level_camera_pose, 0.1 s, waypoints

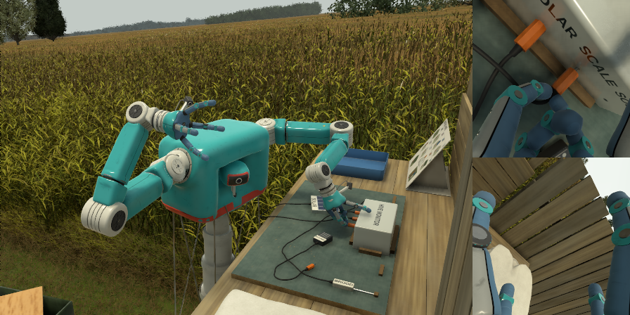R -74 285 1030, 90 7 -43, -42 -18 -89, 126, tips 0 -73 123, 72 0 123, 0 72 123, -72 0 123. L 395 721 1331, 49 85 -19, 79 -52 -32, 67, tips 0 98 106, 8 0 123, 0 17 79, -6 0 122. Base. Camera 783, 0 33 94, 100 0 0
R481571507590507457458482411126t500500500i500500500m500500500r500500500 L599680583549585481579448468067t500500500i500500500m500500500r500500500 B500500500

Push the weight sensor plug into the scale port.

R482571507 L603680581549585481579447469068i482500489r511500492
